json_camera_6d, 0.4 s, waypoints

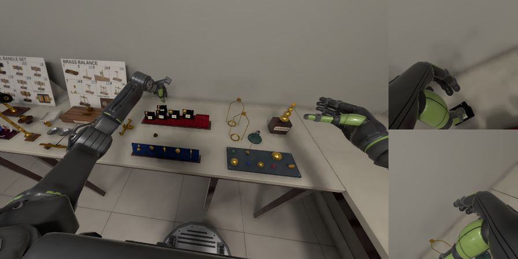R 367 -63 388, -62 -42 66, 77 -47 43, 96, tips 15 -12 123, 21 106 124, 4 106 125, -13 107 122, -28 104 102. L -175 -184 751, 14 53 84, 2 84 -54, 30, tips 15 -24 124, 24 -69 125, 7 -69 125, -10 -40 66, -21 -39 60. Base. Camera 552, 0 -68 -73
{"right": {"position": [0.367, -0.063, 0.388], "rotation": [-0.130, -0.779, -0.613, 0.772, -0.467, 0.430], "gripper": 0.096, "thumb": [0.015, -0.012, 0.123], "index": [0.021, 0.106, 0.124], "middle": [0.004, 0.106, 0.125], "ring": [-0.013, 0.107, 0.122], "little": [-0.028, 0.104, 0.102]}, "left": {"position": [-0.175, -0.184, 0.751], "rotation": [0.990, -0.096, -0.107, 0.024, 0.842, -0.539], "gripper": 0.030, "thumb": [0.015, -0.024, 0.124], "index": [0.024, -0.069, 0.125], "middle": [0.007, -0.069, 0.125], "ring": [-0.010, -0.040, 0.066], "little": [-0.021, -0.039, 0.060]}, "base": [0.000, 0.000, 0.000]}

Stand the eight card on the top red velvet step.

{"right": {"position": [0.367, -0.063, 0.388], "rotation": [-0.129, -0.780, -0.613, 0.772, -0.466, 0.432], "gripper": 0.096, "thumb": [0.015, -0.012, 0.123], "index": [0.021, 0.106, 0.124], "middle": [0.004, 0.106, 0.125], "ring": [-0.013, 0.107, 0.122], "little": [-0.028, 0.104, 0.102]}, "left": {"position": [-0.211, -0.175, 0.794], "rotation": [0.990, -0.124, -0.073, 0.068, 0.848, -0.525], "gripper": 0.030, "thumb": [0.015, -0.025, 0.125], "index": [0.024, -0.069, 0.125], "middle": [0.007, -0.069, 0.125], "ring": [-0.010, -0.040, 0.065], "little": [-0.021, -0.039, 0.059]}, "base": [0.000, 0.000, 0.000]}
